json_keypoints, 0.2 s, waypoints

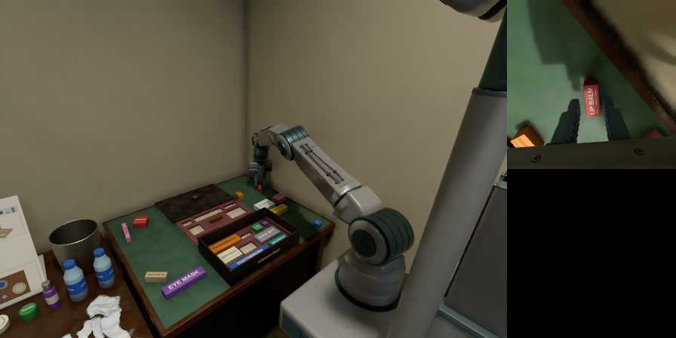R 726 -206 41, 0 0 -100, -59 -81 0, 27. Base. Camera -130 566 638, 69 -59 -41, -64 -77 2
{"arm": {"points": [725.7, -206.4, 161.2, 739.4, -187.4, 41.2, 711.7, -225.3, 41.2]}, "base": [0.0, 0.0, 0.000]}

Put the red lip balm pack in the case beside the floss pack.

{"arm": {"points": [725.6, -206.4, 147.2, 739.4, -187.4, 27.2, 711.8, -225.3, 27.2]}, "base": [0.0, 0.0, -0.001]}
